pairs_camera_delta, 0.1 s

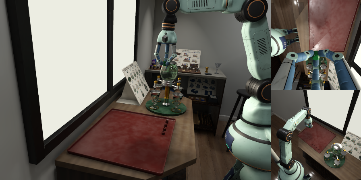R 142 -132 943, -5 95 30, -70 -25 67, 13, tips 0 -15 144, 12 7 145, -13 7 144. Base. Camera 562, 4 -95 -31

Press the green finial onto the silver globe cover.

position x=+19 y=-27 z=+44 rotation rx=+0.4 ry=+0.1 rz=-0.2 grip=-13 thumb thumb_x=+0 thumb_y=+20 thumb_z=-12 index index_x=-26 index_y=-15 index_z=-21 middle middle_x=+27 middle_y=-15 middle_z=-20 | base forward=+0 left=+0 turn_left=+0.0
